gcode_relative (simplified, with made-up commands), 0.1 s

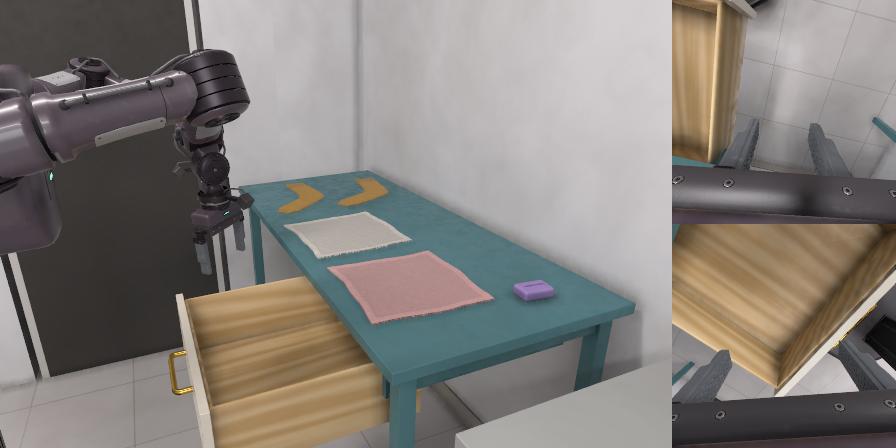R 428 53 949, 4 3 -100, -81 -58 -5, 110. L 489 348 939, 0 -5 -100, -3 100 -5, 50. Base. Camera 190 -942 1383, 43 83 -35, 88 -47 -3

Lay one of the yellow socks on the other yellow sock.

M100 (base) 14.4 24.1 -0.6
